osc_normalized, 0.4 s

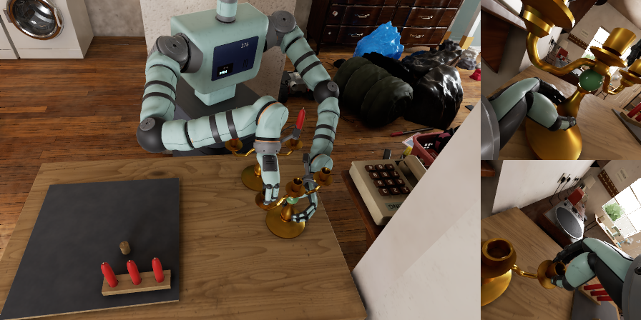R 568 -237 185, 0 0 -100, 82 -58 0, 19, tips 6 22 104, 20 52 105, 4 56 105. L 585 -138 53, -14 -95 -26, -99 15 1, 31, tips 13 -15 105, 18 -58 105, 4 -60 105. Base. Camera 884 -623 790, -53 47 -71, 61 79 7

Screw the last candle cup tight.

[-0.001, -0.002, 0.000, 0.000, 0.000, 0.000, 0.86, -0.083, -0.181, 0.069, 0.020, 0.095, 0.041, 0.000, 0.059, 0.026, 0.000, 0.000, 0.000, 0.000, 0.000, 0.000, 0.60, 0.000, 0.000, 0.000, 0.000, 0.000, 0.000, 0.000, 0.000, 0.000, 0.000, 0.000, 0.000]
